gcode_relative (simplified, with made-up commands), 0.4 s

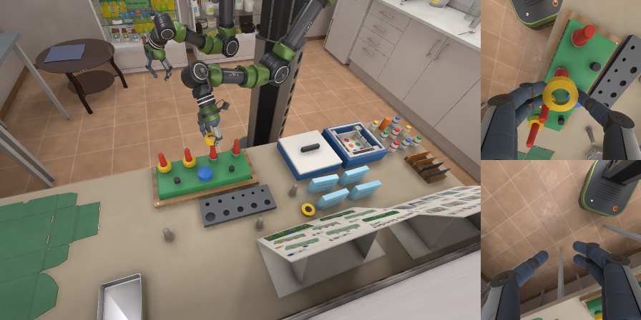R 397 -391 212, 0 0 -100, -37 93 0, 37, tips 0 -28 146, 12 27 147, -12 26 147. L 598 45 198, 0 0 -100, 39 92 0, 43, tips 0 31 145, 12 -30 146, -12 -29 146. Base. Camera 1076 426 814, -56 -29 -78, -51 86 4

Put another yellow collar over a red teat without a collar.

T1 G91 G1 X0.0 Y0.0 Z0.0 A0.0 B0.0 C0.0 S37.6
T2 G91 G1 X-0.4 Y1.5 Z-51.4 A0.0 B0.0 C0.0 S28.4
